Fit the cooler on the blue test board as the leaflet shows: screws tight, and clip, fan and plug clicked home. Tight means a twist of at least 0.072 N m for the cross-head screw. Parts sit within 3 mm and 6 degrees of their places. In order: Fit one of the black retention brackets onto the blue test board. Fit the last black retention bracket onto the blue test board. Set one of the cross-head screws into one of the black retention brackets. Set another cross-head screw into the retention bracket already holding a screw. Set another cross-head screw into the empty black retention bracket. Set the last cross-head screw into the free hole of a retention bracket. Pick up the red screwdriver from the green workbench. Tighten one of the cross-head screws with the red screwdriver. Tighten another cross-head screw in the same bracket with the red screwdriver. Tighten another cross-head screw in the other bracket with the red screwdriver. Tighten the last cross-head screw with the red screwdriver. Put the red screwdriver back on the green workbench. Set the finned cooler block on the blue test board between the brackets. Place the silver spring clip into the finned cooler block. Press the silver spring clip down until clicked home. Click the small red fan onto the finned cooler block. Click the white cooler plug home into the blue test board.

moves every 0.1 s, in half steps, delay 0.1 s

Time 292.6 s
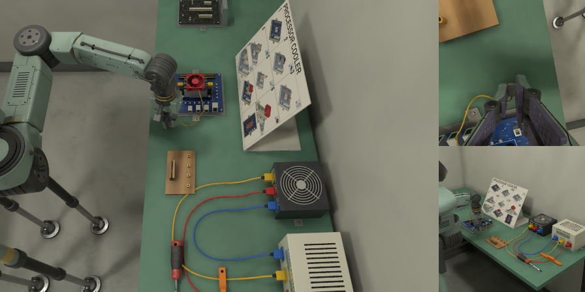C561 R468724397500600500404500529009e380670419

R525414518500542500500e523464495
R522416515500542500500e524466494
R519418515500540500500e523464493
R515434511500534500500e515456489
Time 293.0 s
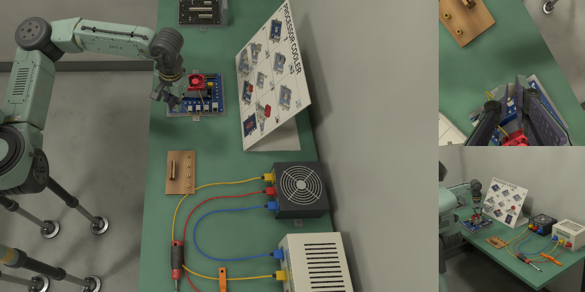C561 R473706401500600500417500556009e385662418

R511452509500524500500e508454488
R507474505500512500500e503468492
hold
hold
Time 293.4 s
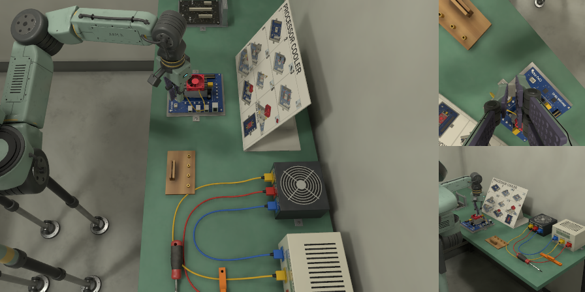C561 R475698402500600500426500568009e387654416

hold
R486506488
R469512475
R451522461500496500500
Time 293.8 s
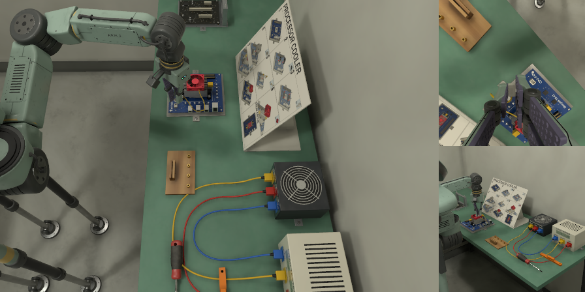C561 R473699401500600500426500567009e387654416

R444530454
R446540452500496500500e453512499
R454546458500496500500e460510498
R462552467
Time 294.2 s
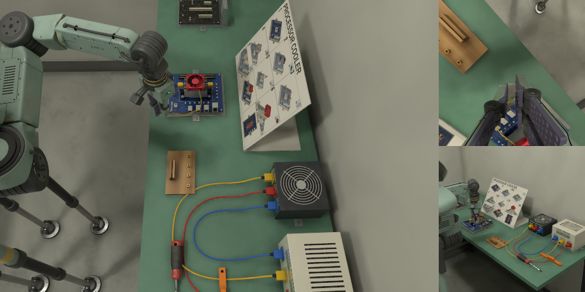C561 R463705391500600501424500565009e377656416

R472554472499496501500
R480550478
R487540485
R493522493
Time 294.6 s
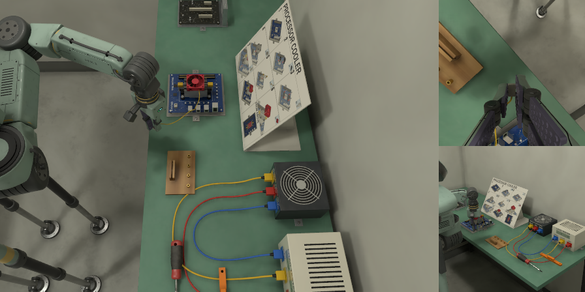C561 R457716386500600500423500564009e373660416

R497508497
hold
R500500500
R500500500
R497500497
R493500493
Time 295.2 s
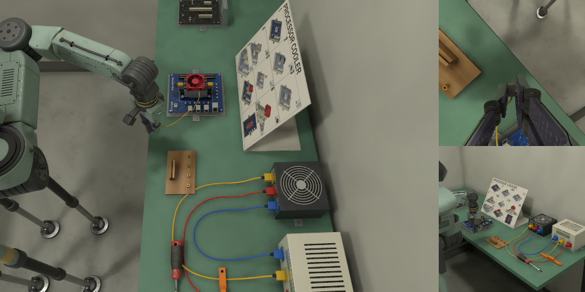C561 R456718385500600500423500564009e372662417

R492500491
R492500491
R495500491
R496500493
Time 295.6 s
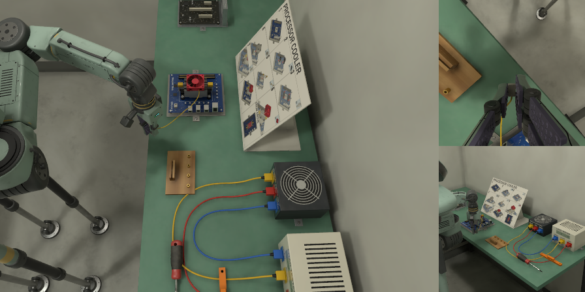C561 R455718383500600500423500564009e371662416

R495500494
R496500496
R496500496
R496500496
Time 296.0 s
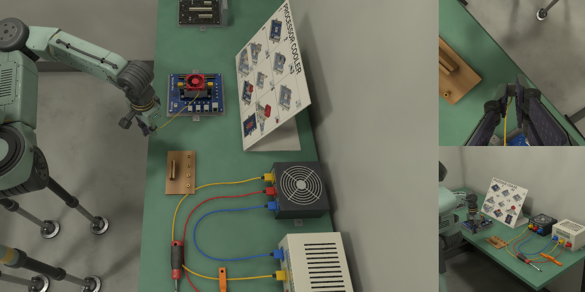C561 R454718382500600500423500564009e370662416

R496500496
R497500497
R497500497
R497500497
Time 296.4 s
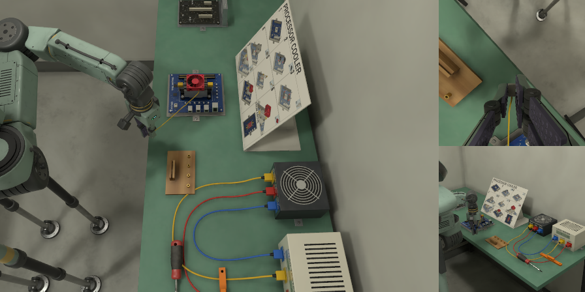C561 R453718381500600500423500564009e370662416

R496500496
R496500496
R496500496
R500500500
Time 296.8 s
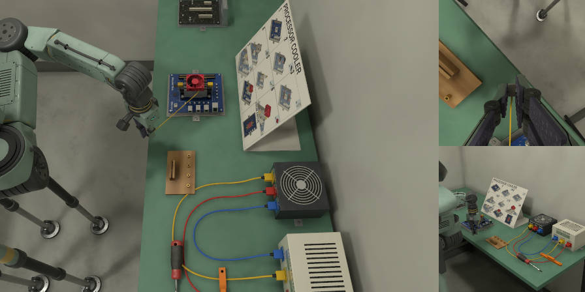C561 R453718381500600500423500564009e370662416

hold
hold
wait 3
R507514505500494500500
R512528510500486500500
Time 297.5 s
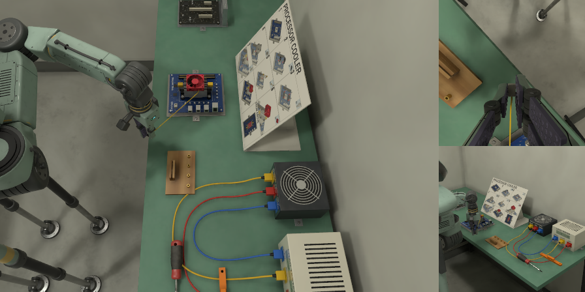C561 R453718381500600500423500564009e370662416

R515544516500482500500
R515550516500480500500
R512546513500482500500
R508536509500486500500
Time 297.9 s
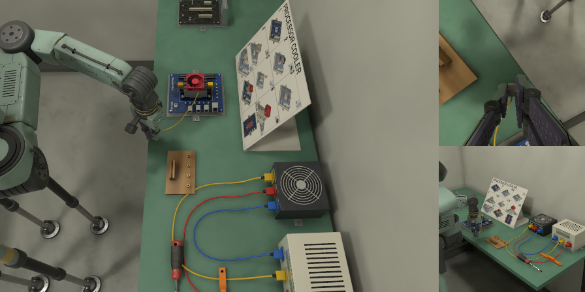C561 R456726384500600500416500554009e372666417

R505526506
R504520504501498499507
R503510503
R500504500
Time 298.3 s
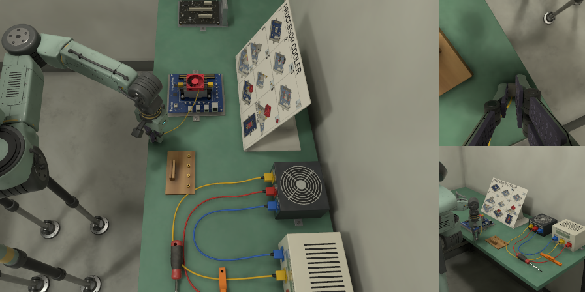C561 R457732385500600500413500549010e373669418

hold
hold
hold
R504500507500504500500
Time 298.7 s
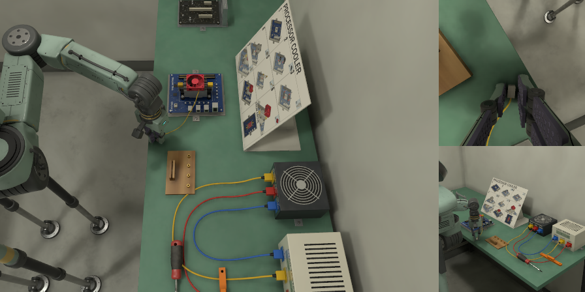C561 R457733385500600501413500549017e373669418

R508500512500508500500
R511500515500510500500e501498501
R509500513500510500500e503494500
hold
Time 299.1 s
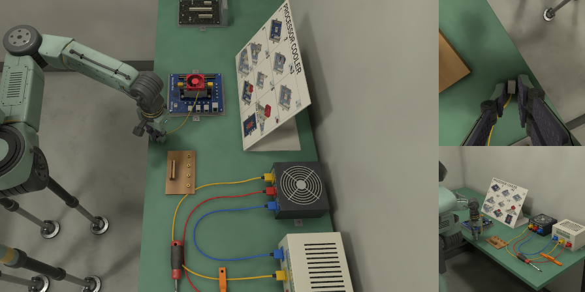C561 R458733387500600500415500553017e373669418

hold
hold
R500500500500500500493
hold
hold
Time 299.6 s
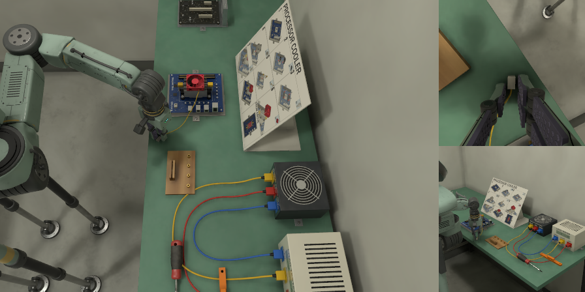C561 R459733388500600500417500555016e374668418

hold
R500500500500500500497
hold
hold
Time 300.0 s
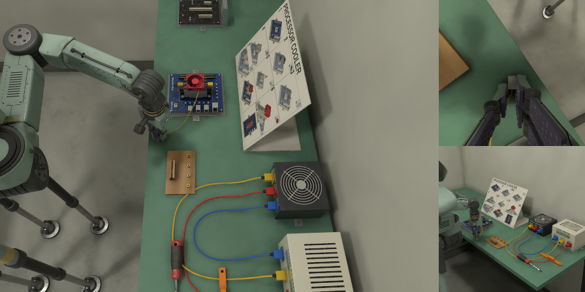C561 R459733388500600500417500555010e374668418

R500492506500480500500
R498484513500458500500
R496476522500436500500
R494474529500422500500e483474494
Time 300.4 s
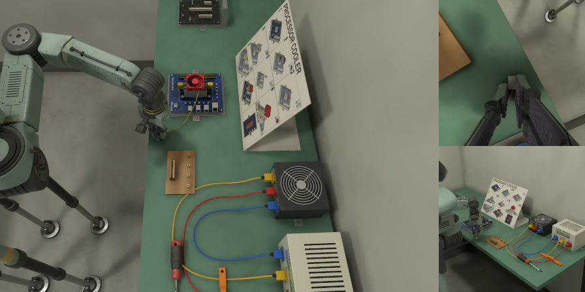C561 R459731389500600500410500543009e373668418

R494478538500412500500e482472492
R494488544500410500500e480480493
R494496546500412500500e483484494
R494500549500410500500e483484494
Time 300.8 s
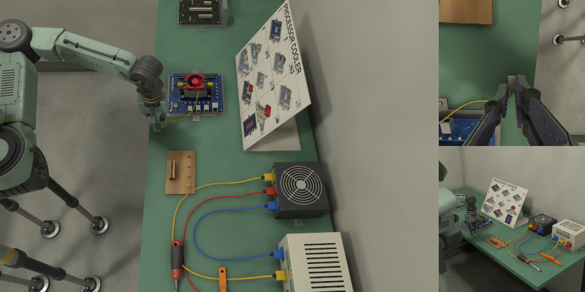C561 R458727396500600500401500485009e370663416

R495500548501412499500e486486494
R495502548501412499500e489486494
R498506542500414500500e493486495
R501514537500418500500
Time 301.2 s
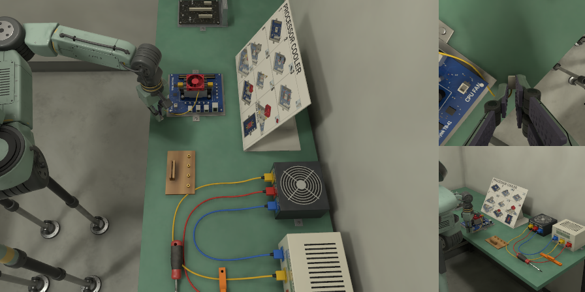C561 R456727407500600500430500429009e366660415

R505520526500438500500
R504522513500462500500
R501516504
R501506501501494499500
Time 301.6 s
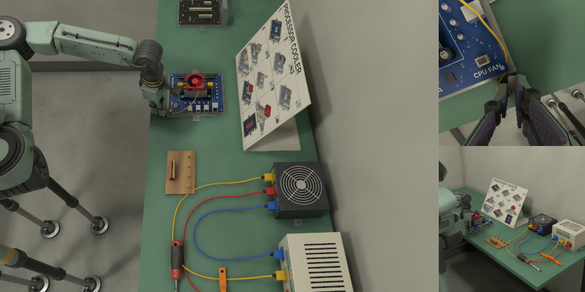C561 R457731412500600500468499405009e367660415

hold
hold
R498498480500522500500
R495496462500538500500
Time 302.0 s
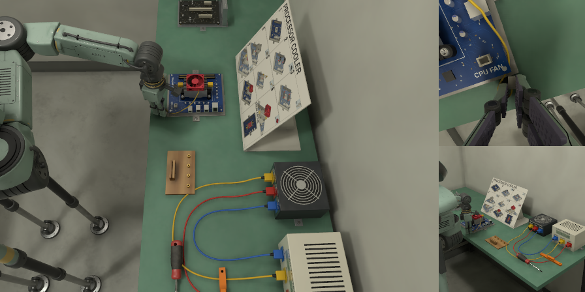C561 R457731412500600500471500404009e367660415

R495480456500536500500
R499466469e500478494
R503462506500490500500e502472493
R504470537499468501500
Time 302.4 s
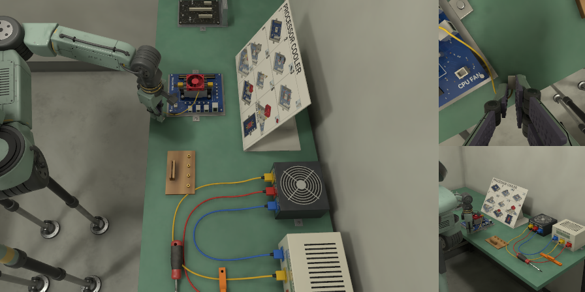C561 R456727405501600500451501413009e366659415

R502496544499468501500
R501524531500478500500
R501540513500490500500
R500538503500496500500
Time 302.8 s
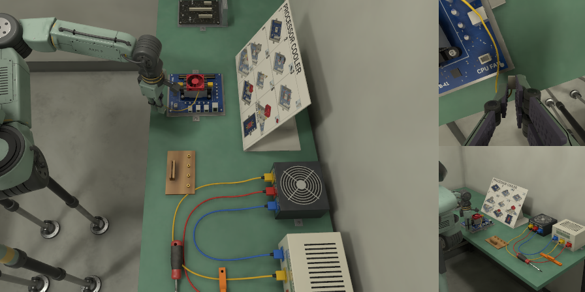C561 R457726412500600500468500405009e367657414

R500522500
hold
hold
R504500499
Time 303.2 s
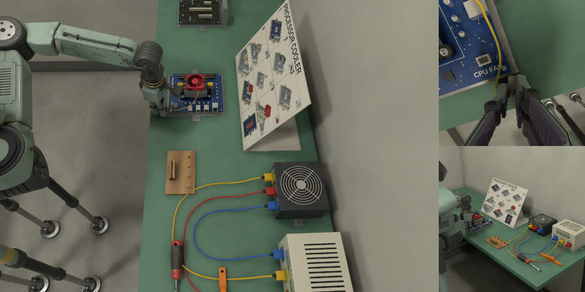C561 R457731412500600500470500405009e367660415

R509502498
R513502496
R513500496
R509500498
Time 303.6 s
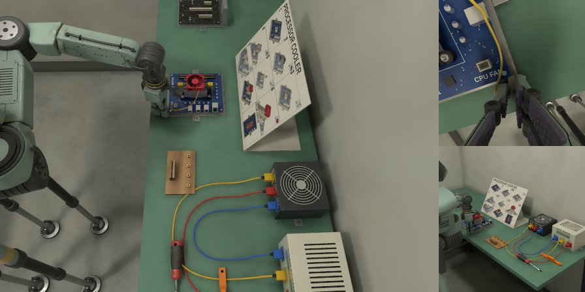C561 R459731412500600500470500405009e368660415

R503500497
R501496499
R501490499
R501486499
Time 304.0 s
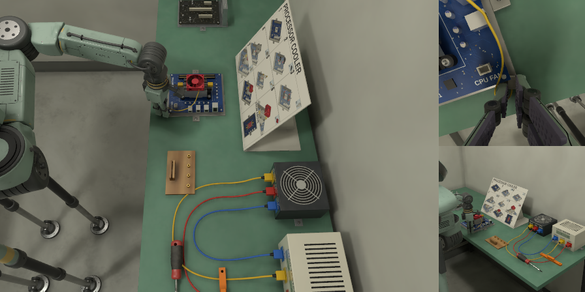C561 R460731411500600500470500405009e370660416

R501484499
R504482499
R504482499e503486497
R504484499
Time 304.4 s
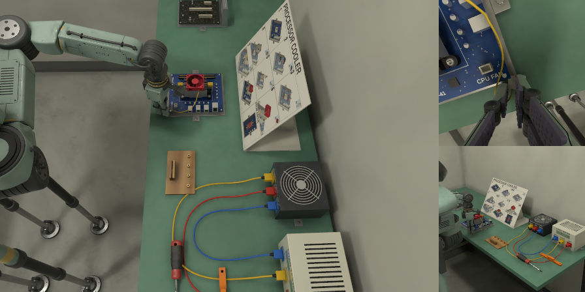C561 R460729411499600500470500405010e370659416

R503486500
R503486500
R503484500
R501480499500504500500
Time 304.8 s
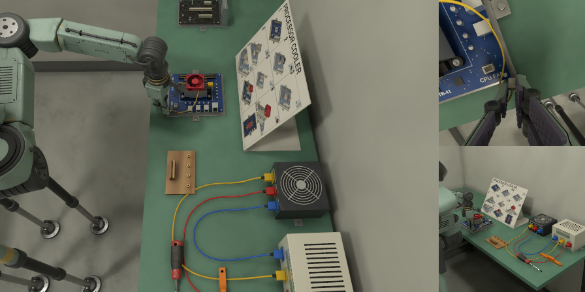C561 R461726411500600500470500405009e371657415

R501474501501516501500
R503480503504546507500
R506490503508576515500e530492503
R508496503512596516500e534490502
